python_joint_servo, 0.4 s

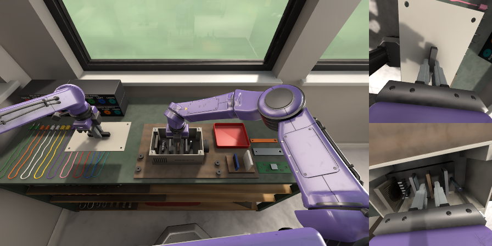R joints 98 8 55 79 88 69 50, 515 -16 83, -1 0 -100, -10 -100 0, 22. L joints 111 54 55 93 -53 -86 -38, 537 319 180, 0 0 -100, 100 -9 0, 13. Torso joints 818. Base. Head -6 52. Camera 126 -7 728, 62 -6 -78, -10 -100 0
right.servo_j([1.710, 0.144, 0.959, 1.374, 1.529, 1.212, 0.868])
right.gripper.move(0.022)
left.servo_j([1.939, 0.950, 0.958, 1.620, -0.932, -1.494, -0.658])
left.gripper.move(0.013)
torso.move(0.818)
base.move(0.000, 0.000, 0.000)
head.move(-0.100, 0.900)

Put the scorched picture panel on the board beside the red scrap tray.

right.servo_j([1.683, 0.136, 0.951, 1.360, 1.513, 1.188, 0.884])
left.servo_j([1.940, 0.951, 0.958, 1.621, -0.932, -1.494, -0.657])
left.gripper.move(0.007)
